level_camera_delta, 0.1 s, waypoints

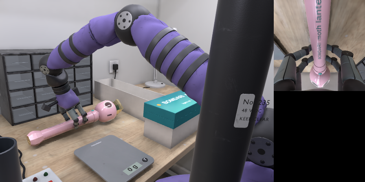R -223 348 698, 23 94 25, -74 0 68, 28, tips 19 -22 146, 18 22 146, -18 23 146, -18 -23 146. Camera 1192, 2 28 96, 100 -5 0

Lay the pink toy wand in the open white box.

R500470500499499500485t500534482i500453471m500452471r500546473
